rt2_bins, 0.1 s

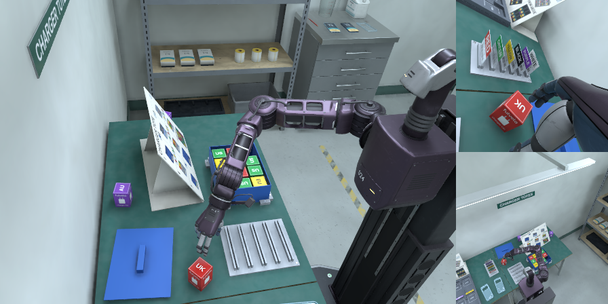R 563 -5 130, 3 1 -100, 68 73 2, 65, tips 12 0 105, 20 78 106, 5 79 105, -8 34 55, -18 33 50. Base. Camera 693 592 998, -20 -74 -65, -98 21 6

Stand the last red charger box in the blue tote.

0 135 136 126 129 129 122 48 128 128 128 128 128 128 128 128 128 128 128 128 128 128 128 128 128 128
